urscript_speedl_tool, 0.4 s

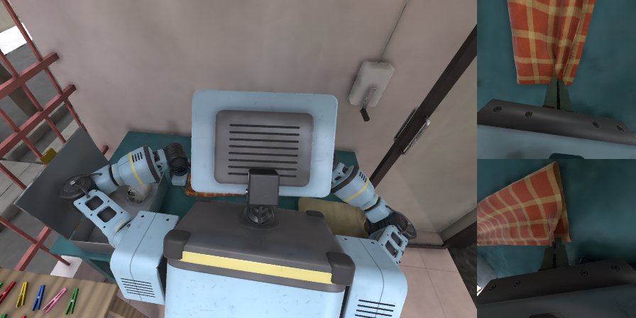R 242 820 571, -42 91 3, 91 42 -6, 2. L -209 817 592, 2 100 10, -7 10 -99, 2. Base. Camera 1569, 1 74 68, 100 -2 0

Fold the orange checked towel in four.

speedl(in_tool([-0.001, 0.004, 0.012, 0.00, 0.00, 0.00]), a=5) # right
rq_move(255) # right
speedl(in_tool([0.001, 0.004, 0.019, -0.01, -0.01, 0.00]), a=5) # left
rq_move(255) # left
set_base([0.000, 0.000, 0.000])
